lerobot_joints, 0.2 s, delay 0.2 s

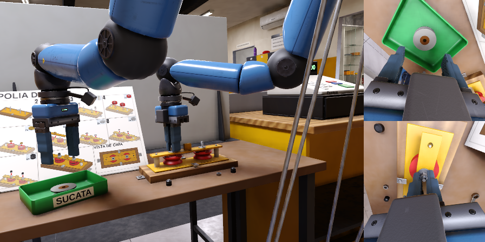R joints -17 13 87 0 -100 -71, 491 -88 77, -1 0 -100, 100 -4 -1, 12. L joints -1 24 76 0 -100 23, 578 205 105, 0 0 -100, 37 -93 0, 70. Torso joints 764. Base. Camera -65 460 245, 68 -72 -12, -73 -68 -5
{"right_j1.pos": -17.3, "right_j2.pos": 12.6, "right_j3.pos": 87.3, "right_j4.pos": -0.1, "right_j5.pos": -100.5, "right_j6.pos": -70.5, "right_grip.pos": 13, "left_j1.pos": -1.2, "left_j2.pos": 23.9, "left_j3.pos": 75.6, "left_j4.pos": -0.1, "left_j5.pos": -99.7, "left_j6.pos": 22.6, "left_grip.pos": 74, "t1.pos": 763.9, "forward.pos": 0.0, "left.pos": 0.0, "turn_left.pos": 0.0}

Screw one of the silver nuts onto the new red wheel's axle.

{"right_j1.pos": -17.3, "right_j2.pos": 13.2, "right_j3.pos": 86.3, "right_j4.pos": 0.2, "right_j5.pos": -99.5, "right_j6.pos": -16.8, "right_grip.pos": 0, "left_j1.pos": -1.1, "left_j2.pos": 24.3, "left_j3.pos": 74.6, "left_j4.pos": 0.0, "left_j5.pos": -99.3, "left_j6.pos": 22.6, "left_grip.pos": 74, "t1.pos": 763.7, "forward.pos": -0.1, "left.pos": 0.2, "turn_left.pos": 0.1}
